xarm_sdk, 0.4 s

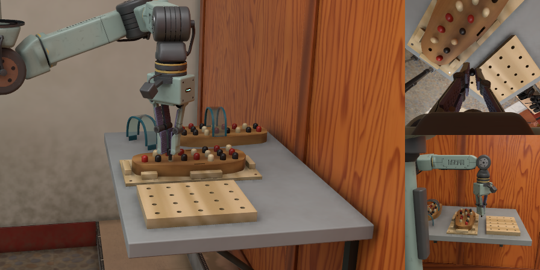R 605 -274 94, 1 -1 -100, 74 -67 1, 11. Camera 483 -1427 465, 15 95 -29, 99 -15 3
arm.set_servo_cartesian([605.3, -273.8, 94.0, 179.4, 0.0, 47.6])
arm.set_gripper_position(78)

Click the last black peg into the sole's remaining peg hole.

arm.set_servo_cartesian([565.8, -193.9, 89.6, 180.0, 0.1, 47.6])
arm.set_gripper_position(1)
